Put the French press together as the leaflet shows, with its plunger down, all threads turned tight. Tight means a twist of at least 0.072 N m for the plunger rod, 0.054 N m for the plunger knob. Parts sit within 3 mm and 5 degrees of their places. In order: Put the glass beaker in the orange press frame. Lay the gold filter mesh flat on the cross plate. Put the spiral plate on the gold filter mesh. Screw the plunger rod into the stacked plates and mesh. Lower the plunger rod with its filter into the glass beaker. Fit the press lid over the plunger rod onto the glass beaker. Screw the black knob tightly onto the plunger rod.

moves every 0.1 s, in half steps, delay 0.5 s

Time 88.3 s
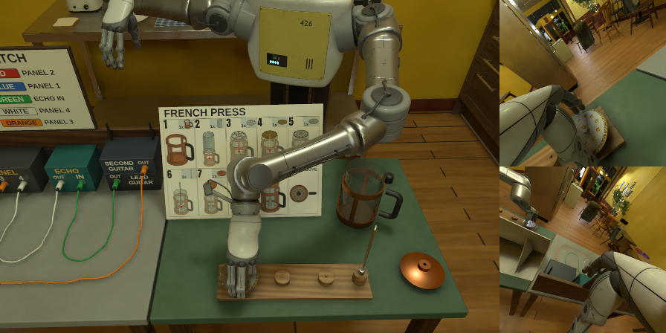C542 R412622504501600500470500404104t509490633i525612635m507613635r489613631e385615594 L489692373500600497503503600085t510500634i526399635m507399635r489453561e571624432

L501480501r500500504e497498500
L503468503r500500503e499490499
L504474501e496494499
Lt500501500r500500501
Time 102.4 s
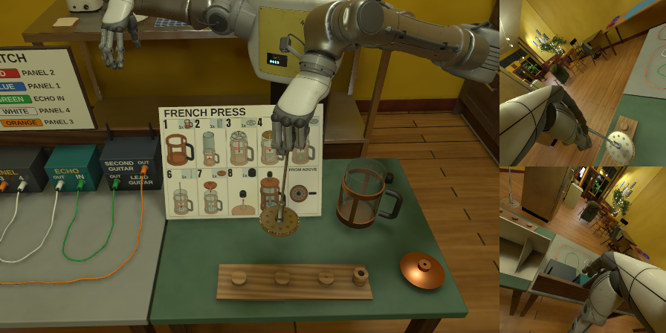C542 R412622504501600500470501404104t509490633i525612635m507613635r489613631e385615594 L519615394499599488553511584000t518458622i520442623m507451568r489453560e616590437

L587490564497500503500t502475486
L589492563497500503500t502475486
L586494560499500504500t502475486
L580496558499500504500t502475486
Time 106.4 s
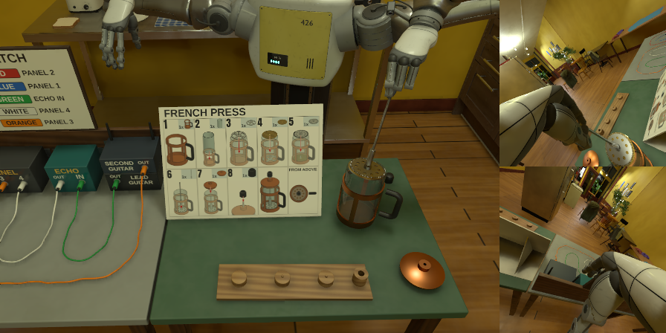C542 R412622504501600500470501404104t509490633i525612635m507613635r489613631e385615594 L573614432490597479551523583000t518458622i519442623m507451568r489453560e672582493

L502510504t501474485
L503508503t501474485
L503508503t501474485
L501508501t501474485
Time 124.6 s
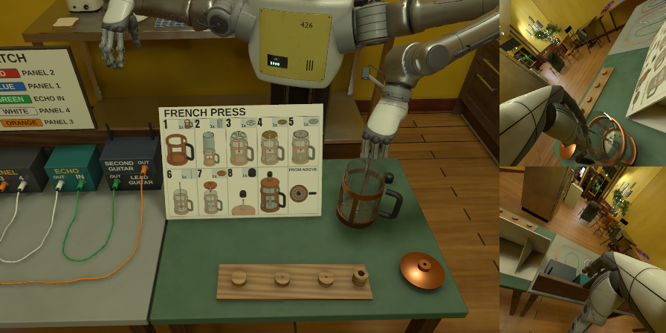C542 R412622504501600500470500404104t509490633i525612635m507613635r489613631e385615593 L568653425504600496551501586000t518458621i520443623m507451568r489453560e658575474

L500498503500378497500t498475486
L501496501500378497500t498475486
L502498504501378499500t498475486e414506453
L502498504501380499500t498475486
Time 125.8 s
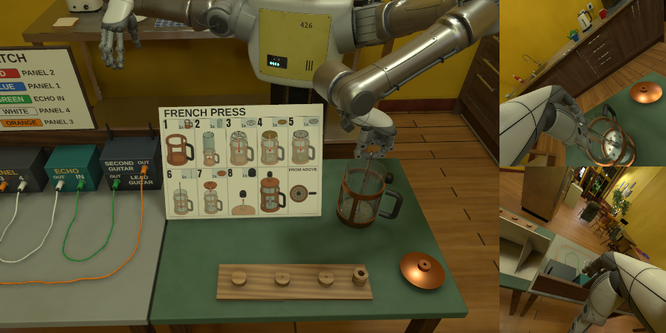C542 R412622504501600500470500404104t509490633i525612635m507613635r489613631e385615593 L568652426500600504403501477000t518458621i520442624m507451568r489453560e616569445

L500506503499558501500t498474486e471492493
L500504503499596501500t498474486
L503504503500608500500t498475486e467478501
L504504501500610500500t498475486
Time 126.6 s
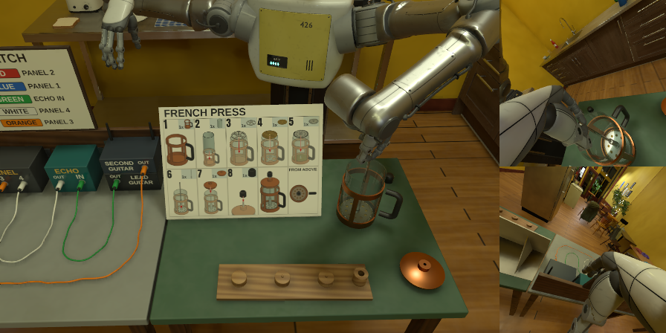C542 R412622504501600500470501404104t509490633i525612635m507613635r489613631e385615593 L568653426498600505410500457000t518458621i520442623m507451568r489453560e616572444

L503504500499610499500t498475486e553488531
L504504501499610499500t498475486
L504504501500608500500t498474486
L503504500500610500500t498474486e603516559
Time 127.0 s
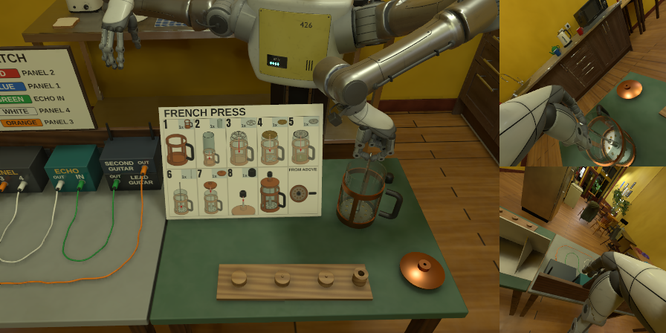C542 R412622504501600500470500404104t509490633i525612635m507613635r489613631e385615593 L568653426502600504406501533000t518458621i520442623m507451568r489453560e618567447

L503504500500610500500t498475486
L504504501500610500500t498475486
L504504501501606501500t498475486
L504500501499586501500t498475486e569534558
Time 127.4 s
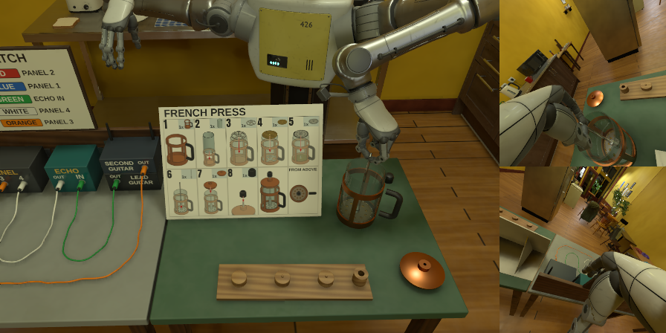C542 R412622504501600500470500404104t509490633i525612635m507613635r489613631e385615593 L568653426505600501448501586000t518458621i520442623m507451568r489453560e628565453

L504494501497538503500t498475486
L501490501500484503500t498474486
L500492503501434501500t498475486
L499494501500400500500t498475486e411456432
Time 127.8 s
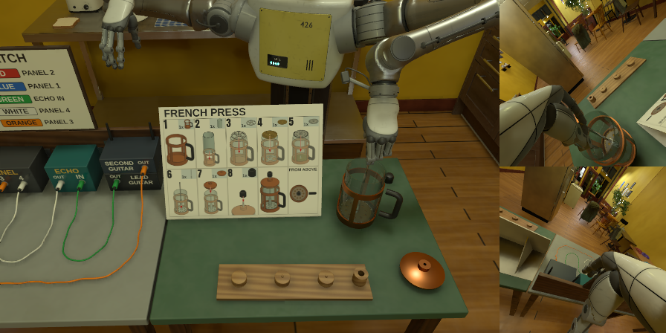C542 R412622504501600500470500404104t509490633i525612635m507613635r489613631e385615593 L568653425506600498523500597000t518458621i520442623m507451568r489453560e649570466

L499496501499384499500t499475486
L499496501499380499500t499475486e371462420
L500498503500380497500t499475486
L503496503500378497500t499475486e387490440
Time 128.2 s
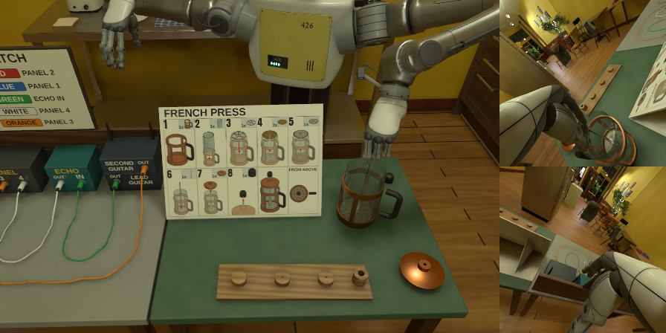C542 R412622504500600500470500404104t509490633i525612635m507613635r489613631e385615593 L569653425504600498529500596000t518458621i520442624m507451568r489453560e654572470

L503498503500378497500t499475486
L502498504501380499500t499475486
L500498503501380499500t499475486e448522468
L501498501501380499500t499475486
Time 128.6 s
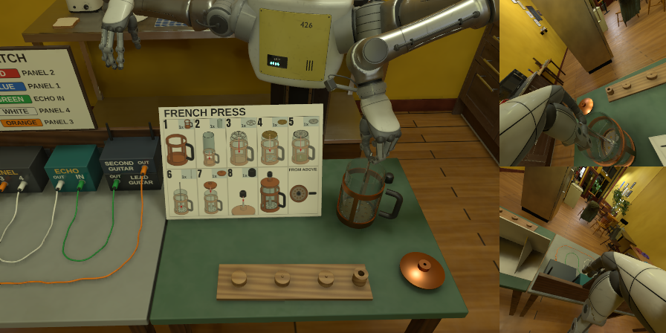C542 R412622504500600500470501404104t509490633i525612635m507613635r489613631e385615593 L568652425503600502447500585000t518458621i520442624m507451568r489453560e631565455

L501498501500380500500t499475486
L501498501501380501500t499475486e506528487
L503498503501378501500t499475486
L501498501501394501500t499475486
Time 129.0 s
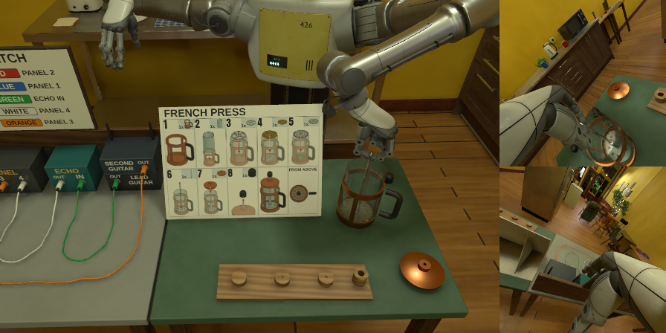C542 R412622504501600500470500404104t509490633i525612635m507613635r489613631e385615593 L568652426501600504401501513000t518458621i520442624m507451568r489453560e617568446

L503506500501436501500t499475486
L503508500500490503500t499475486
L501506501500548503500t499475486e476492494
L500504503500590500500t499475486
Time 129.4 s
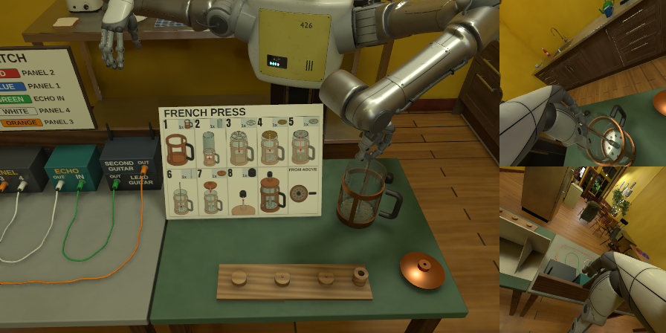C542 R412622504501600500470500404104t509490633i525612635m507613635r489613631e385615593 L568652426498600504419501442000t518458621i520442624m507451568r489453560e616572444

L501504501499608499500t499475486
L503504503499610499500t499475486e478478504
L504504501500610500500t499475486
L504504501500610500500t499475486
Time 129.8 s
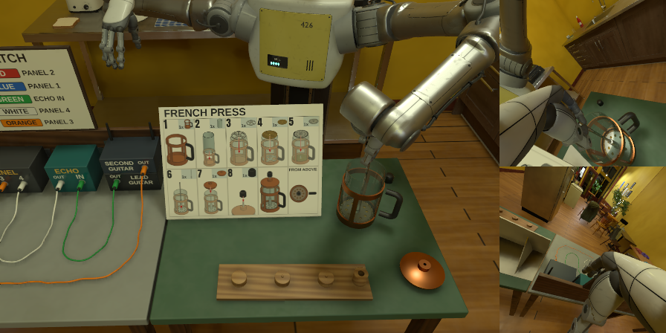C542 R412622504500600500470500404104t509490633i525612635m507613635r489613631e385615593 L568653426496600504435500424000t518458621i520442623m507451568r489453560e619574444

L504504501500610500500t499475486e517478520
L503504500499608499500t499475486
L503502500499608499500t499475486
L504502501500610500500t499475486
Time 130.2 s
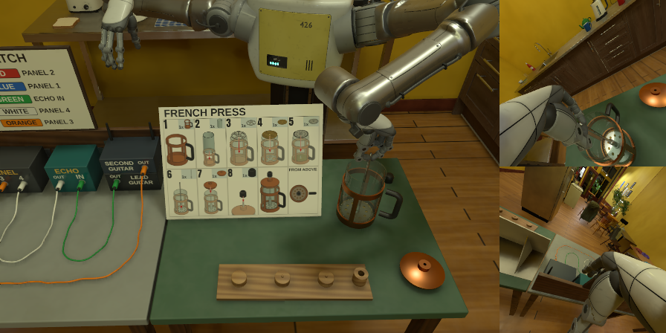C542 R412622504501600500470501404104t509490633i525612635m507613635r489613631e385615593 L568653426500600504402501481000t518458621i520442623m507451568r489453560e615571444

L504502501500610500500t499475486e586502547
L504502501500610500500t499475486
L503502500500610500500t499475486
L504502501500610500500t499475486e608536571
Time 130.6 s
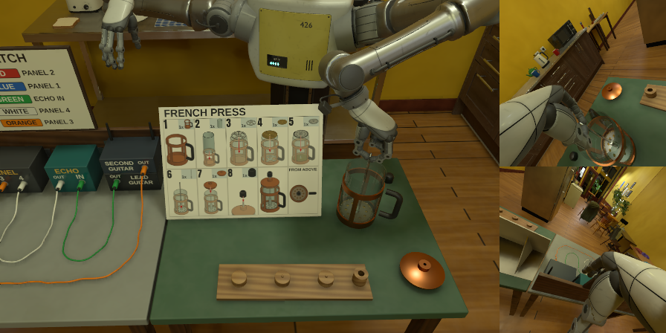C542 R412622504501600500470500404104t509490633i525612635m507613635r489613631e385615593 L568653426503600503417501556000t518458621i520442623m507451568r489453560e620566448

L504504501499608501500t499475486
L501504501499596501500t499475486
L503502500500558503500t499475486
L503502500500522503500t499475486
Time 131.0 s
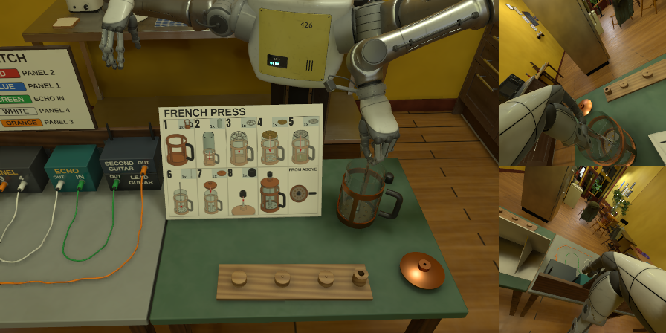C542 R412622504501600500470500404104t509490633i525612635m507613635r489613631e385615593 L568653425505600500491501600000t518458621i520442623m507451568r489453560e643568461

Lt499475486
Lt499475486
L503500503500498500500t499475486
L503496500500490500500t499475486
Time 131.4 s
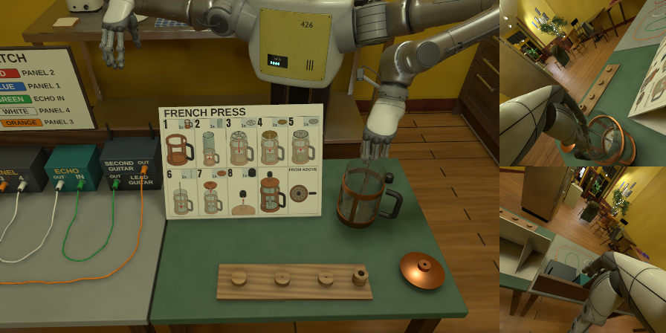C542 R412622504501600500470500404104t509490633i525612635m507613635r489613631e385615593 L568653425504600496551501586000t518458621i520442623m507451568r489453560e658575473

L501490501500474500500t499475486
L500490503500438500500t499475486e450466463
L500494503500404500500t499475486e411452437
L499496501500386500500t499475486
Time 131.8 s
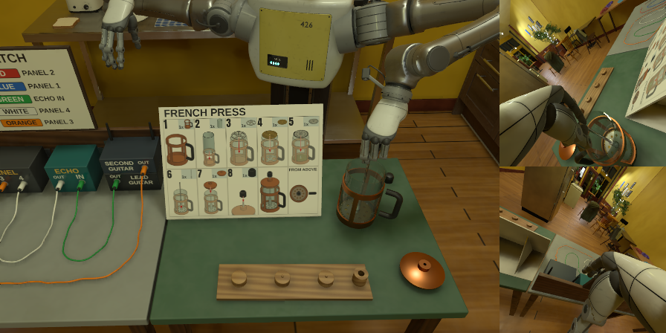C542 R412622504501600500470500404104t509490633i525612635m507613635r489613631e385615593 L568653425504600496552501585000t518458621i520442623m507451568r489453560e659575473

L499496501499380499500t499475486
L501496501500378497500t499475486e374474425
L501498501500378497500t499475486
L502498504500380497500t499475486e401500449
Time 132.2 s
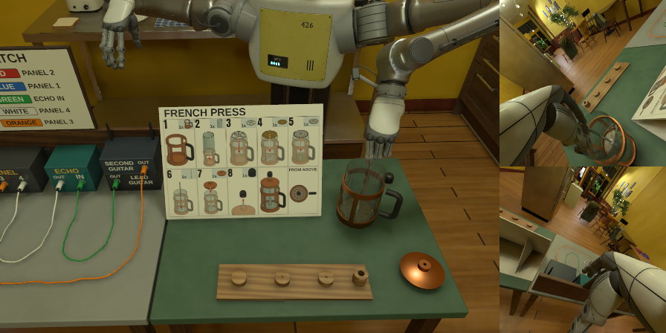C542 R412622504500600500470500404104t509490633i525612635m507613635r489613631e385615593 L569653425504600499513501599000t518458621i520442624m507451568r489453560e650570467

L502498504501380499500t499475486
L500496503501380499500t499475486
L501498501503380500500t499475486e464526471
L501500501501378501500t500475486
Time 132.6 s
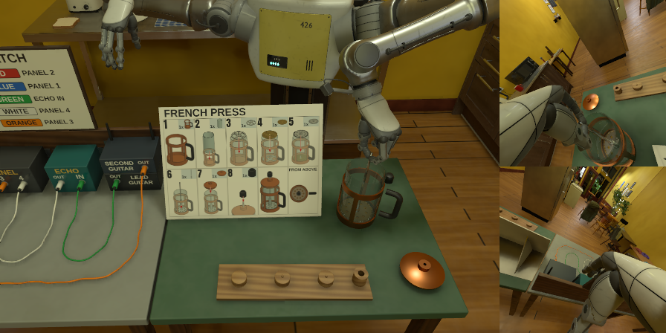C542 R412622504500600500470500404104t509490633i525612635m507613635r489613631e385615593 L568652425503600502433500574000t518458621i520442624m507451568r489453560e627565452

L501498501501378501500t500475486
L501498501501380501500t500475486e517528493
L503500500501388501500t500475486
L503504500501428501500t500475486
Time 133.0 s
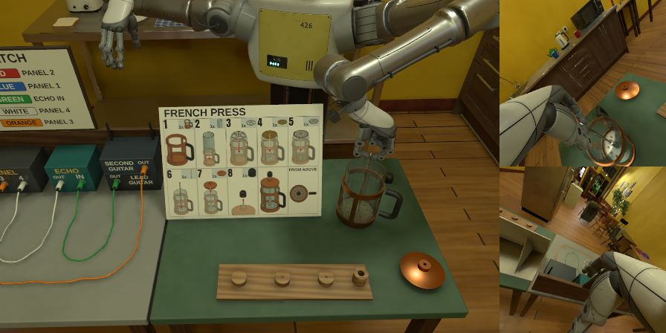C542 R412622504501600500470500404104t509490633i525612635m507613635r489613631e385615593 L568652426501600504400501497000t518458621i520442624m507451568r489453560e615569445

L503508500501478501500t500475486
L501506501499538501500t500475486
L502504504499582501500t500475486e467484495
L500504503500604500500t500475487
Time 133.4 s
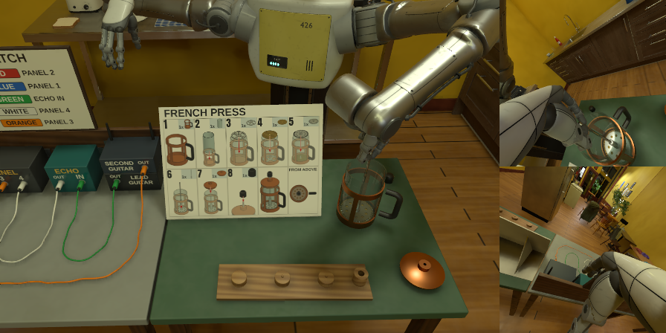C542 R412622504501600500470500404104t509490633i525612635m507613635r489613631e385616593 L567653426497600503437501422000t518458621i520442624m507451568r489453560e618574444

L501504501500610500500t500475487
L504504501500610500500t500475487e489476509
L504504501499610499500t500475487
L504502501499610499500t500475487
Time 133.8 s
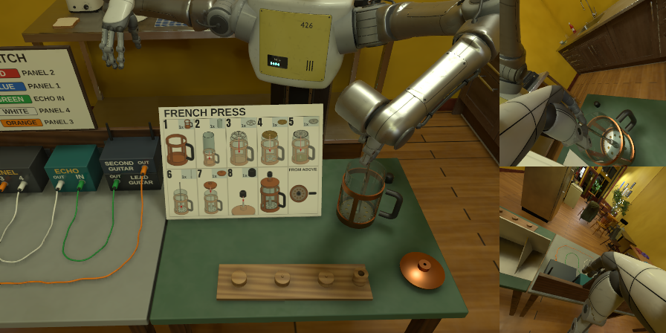C542 R412622504501600500470500404104t509490633i525612635m507613635r489613631e385615593 L568653426497600504425500434000t518458621i520442623m507451568r489453560e617574443

L503502500500610500500t500475486
L503502500500608500500t500475487e549484530
L503502500499608499500t500475487
L504502501499610499500t500475487
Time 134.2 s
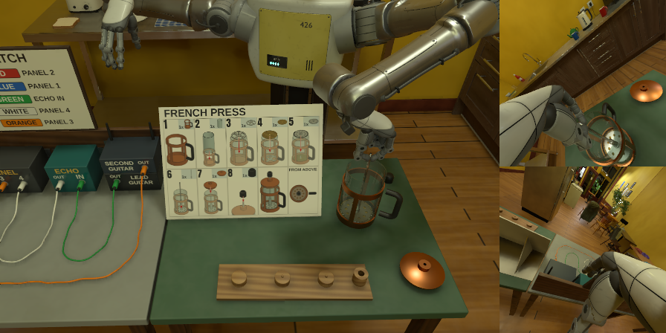C542 R412622504501600500470501404104t509490633i525612635m507613635r489613631e385615593 L568653426500600505400500497000t518458621i520442623m507451568r489453560e615570445

L504502501500610500500t500475487e597510554
L504502501501608501500t500475487
L504502501499608501500t500475487
L504502501499608501500t500475487i504522486
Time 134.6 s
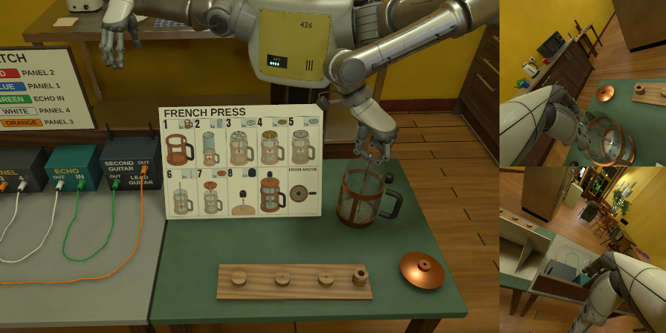C542 R412622504501600500470500404104t509490633i525612635m507613635r489613631e385615593 L568653425504600502434501575000t518458621i520442623m507451568r489453560e625565452

L503502503499600501500t500475487
L503496500500558503500t500475487
L503490500500506503500t500475487e506498511
L501490501500450503500t500474486e462474477
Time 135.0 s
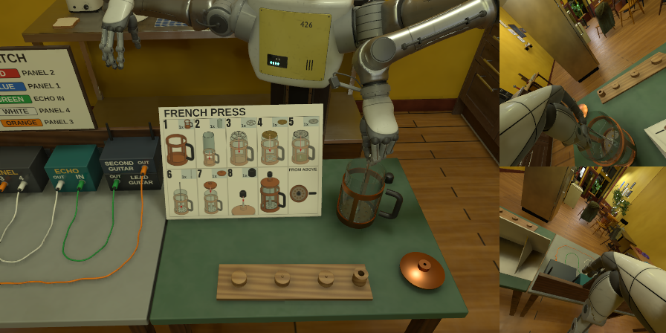C542 R412622504501600500470500404104t509490633i525612635m507613635r489613631e385615593 L568653425505600499506501600000t518458621i520442623m507451568r489453560e647569464

L499492504499410501500t500474486i505522485e423458445
L499494501500388500500t500474486e392454423
L499496501500382500500t500475486
L500498500499380499500t500475486
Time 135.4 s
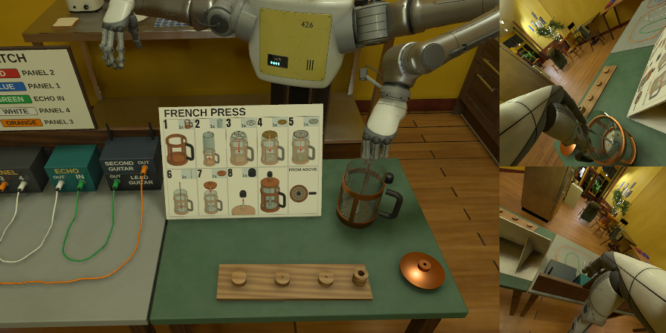C542 R412622504500600500470500404104t509490633i525612635m507613635r489613631e385615593 L568653425504600497548501588000t518458621i519443623m507451568r489453560e657575472

L501498501500378497500t500475486e381486435
L502498504501378499500t500475486
L502496504501378499500t500475486
L502498504501378499500t500475486e438520464
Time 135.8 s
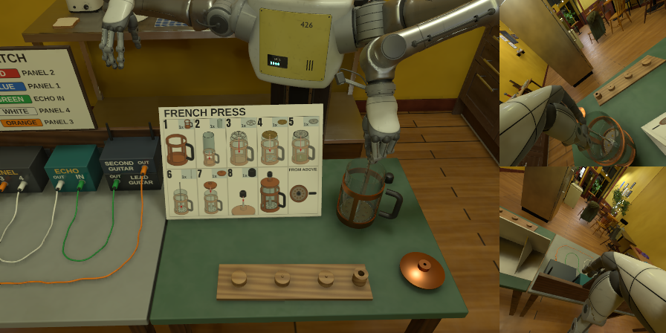C542 R412622504500600500470500404104t509490633i525612635m507613635r489613631e385615593 L568652425504600500486500599000t518458621i519442623m507451568r489453560e645568464

L501498501501380499500t500475486
L501498501501380499500t500475486
L501498501501380501500t500475486e496530483
L501500501501378501500t500475486
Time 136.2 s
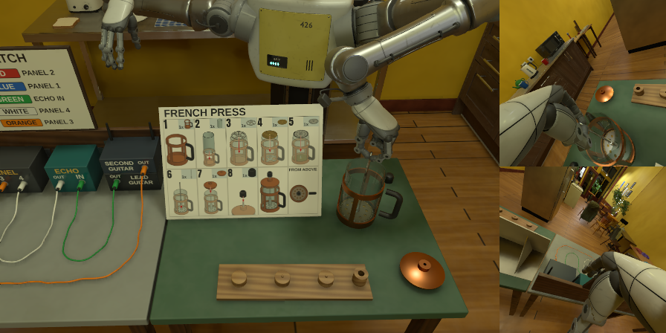C542 R412622504501600500470500404104t509490633i525612635m507613635r489613631e385615593 L568652426502600503410500543000t518458621i519442623m507451568r489453560e620566449

L501500501501382501500t500475486
L501504501501418501500t500475486
L504508501t500475486e508508499
L503506503500528503500t500475486
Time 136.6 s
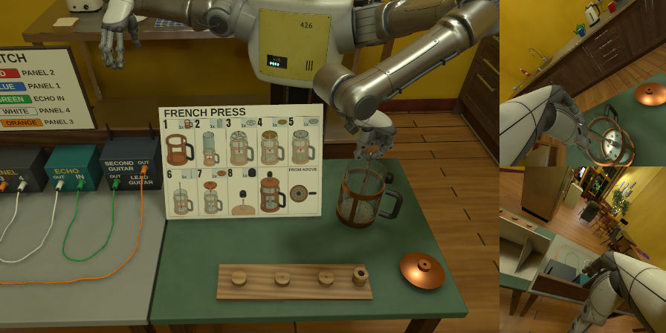C542 R412622504501600500470500404104t509490633i525612635m507613635r489613631e385615593 L568652426499600504409501458000t518458621i519442623m507451568r489453560e615571444

L500502503499576501500t500475486
L500502503500602500500t500475486
L501502501500610500500t500475486e470478500
L504502501499610499500t500475486
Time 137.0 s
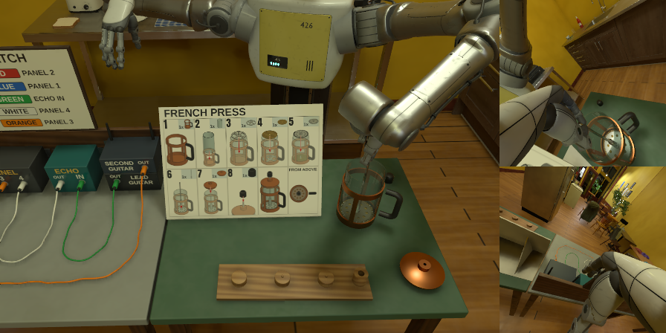C542 R412622504500600500470500404104t509490633i525612635m507613635r489613631e385616593 L568653426497600503447501415000t518458621i519442623m507451568r489453560e620575444

L504502501499610499500t500475486
L504502501500608497500t500475486e511478518
L503502500499610499500t500475487
L503502500500610500500t499475487
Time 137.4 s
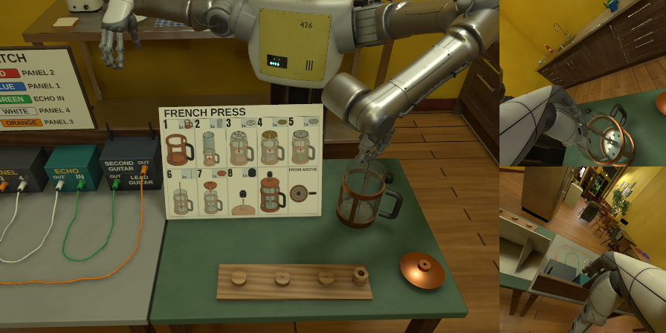C542 R412622504501600500470501404104t509490633i525612635m507613635r489613631e385615593 L568654426498600505407500464000t518458621i519442623m507451568r489453560e615571444

L504502501500608500500t499475486e563490534
L504502501499608499500t499475486
L503502500499610499500t499475486
L503502500500610500500t499475487e604520560
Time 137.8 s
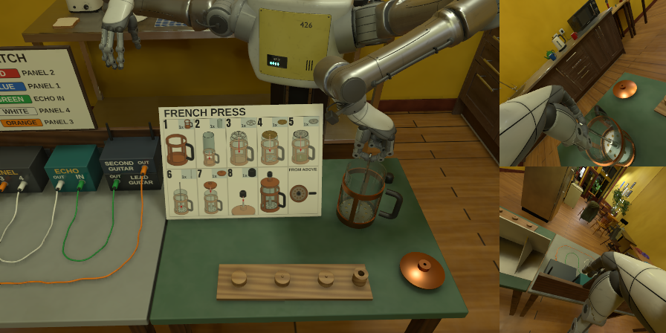C542 R412622504501600500470501404104t509490633i525612635m507613635r489613631e385615593 L568654426502600504405501531000t518458621i519442623m507451568r489453560e616567446

L504502501500608500500t499475487
L504502501499608501500t499475487
L503502503500604503500t499475486
L504502501500574503500t499475486
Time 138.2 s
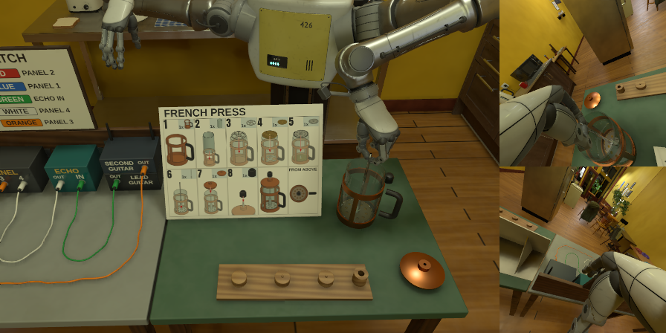C542 R412622504501600500470500404104t509490633i525612635m507613635r489613631e385615593 L568654425505600501455501589000t518458621i519442623m507451568r489453560e629565454

L504502498497534503500t499475486
Lt499475487
Lt499475487
L501502501501500501500t499475487
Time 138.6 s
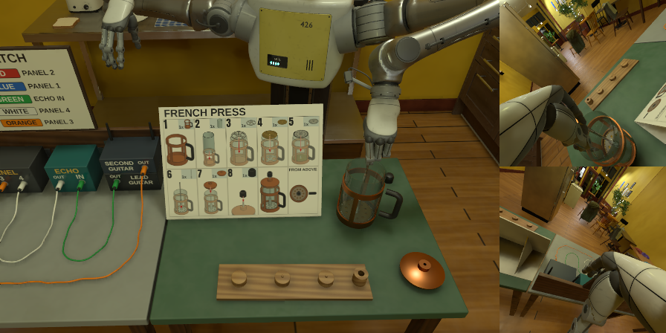C542 R412622504501600500470500404104t509490633i525612635m507613635r489613631e385615593 L568654425505600497539500592000t518458621i519442623m507451568r489453560e655573470

L503500503t499475487
L503498503t499477488i504520487
L503496503t499489496i502510495
Lt500501500i500501500
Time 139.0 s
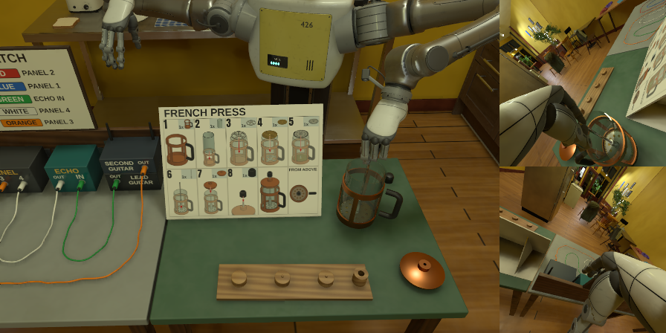C542 R412622504501600500470500404104t509490633i525612635m507613635r489613631e385615593 L568654425504600495553502585000t518458621i519442623m507451568r489453560e658575473

Li500499500
L501498501
Lt500500499i500499499
Lt500501499i499498499
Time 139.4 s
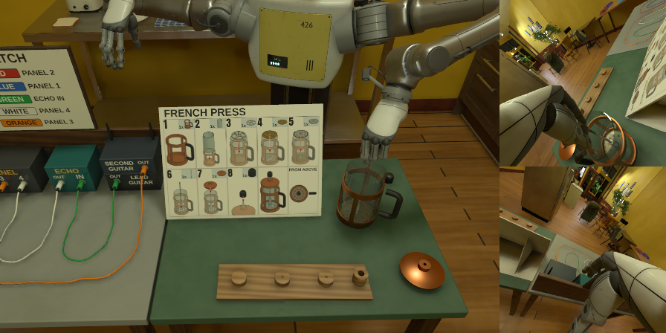C542 R412622504501600500470501404104t509490633i525612635m507613635r489613631e385615593 L568654425504600496553501585000t518458621i520443623m507451568r489453560e659576474

Lt499506500i498493500m500501502r500501502
Lt498509500i498490500m500501506r500502505
Li499493500m500502507r500501506
Lt500503501m500501508r500501506
L501480501t500499501m500500506r500501505e496490504
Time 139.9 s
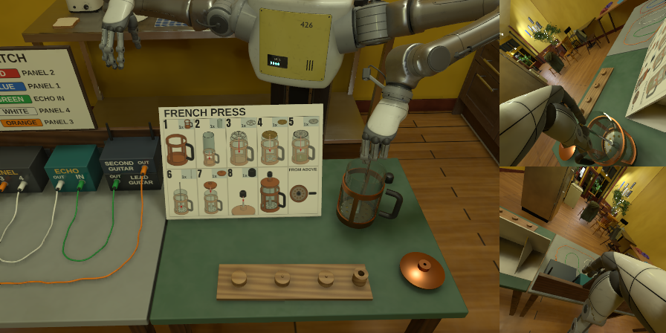C542 R412622504501600500470500404104t509490633i525612635m507613635r489613631e385615593 L568653425503600496553502585000t518461621i519440623m507451568r489453560e659576474

L501458501m500500502r500502504
L500458503m500500502r500501503
Lm500500502
L501496501r500500501
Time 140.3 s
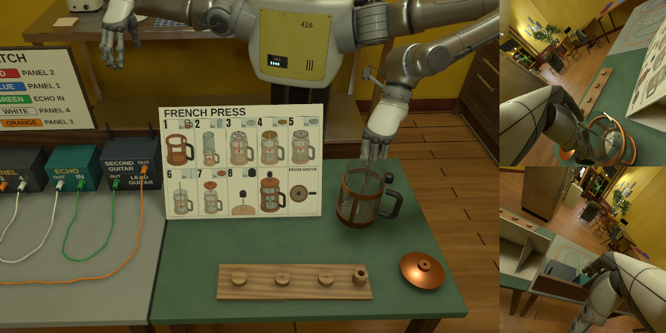C542 R412622504501600500470500404104t509490633i525612635m507613635r489613631e385615593 L568653425503600496553502585011t517469621i518431623m507453575r489455566e659576474

hold
hold
hold
Li500499501
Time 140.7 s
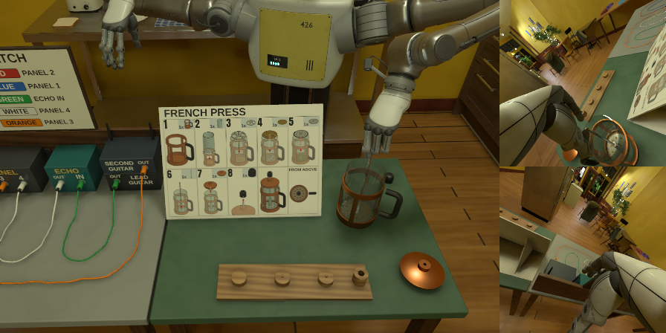C542 R412622504501600500470500404104t509490633i525612635m507613635r489613631e385615593 L568647425503600496553502585009t517467622i518431623m507453579r489456571e659574476

Lt499505505i500494506m499500507
L501498501t496518511i500479512m498495526
Lt494533511i503466511m497471547
Lt494536506i505466505m501438546
Lt496526500i503480499m501441528
Li505491498
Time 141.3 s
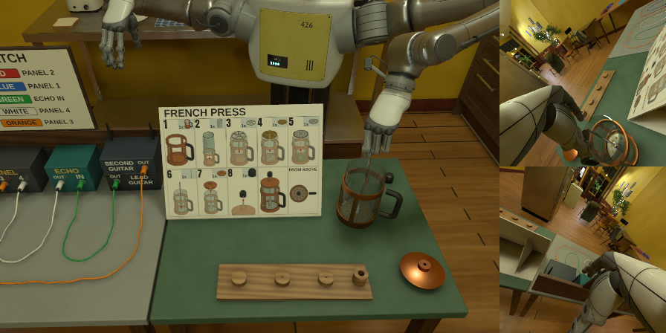C542 R412622504501600500470500404104t509490633i525612635m507613635r489613631e385615593 L568647425503600496553502585011t516468623i518429625m507453581r489456571e659574476

Lm501486500
hold
Lt500501500
L504498498500494500500t501495501i500506501m500503500
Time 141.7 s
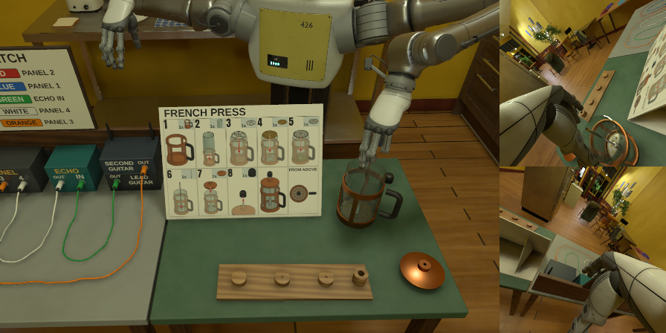C542 R412622504501600500470500404104t509490633i525612635m507613635r489613631e385615593 L568647425503600496553502585084t510502635i522392636m506412634r489456571e659574476

L513500485500480500500t501492501i500509501m500507500
L521502470500462500500t502489501i500511501m500510500
L527506457500448500500i500511500m500511500
L531510450499438501500i500511500m500511500
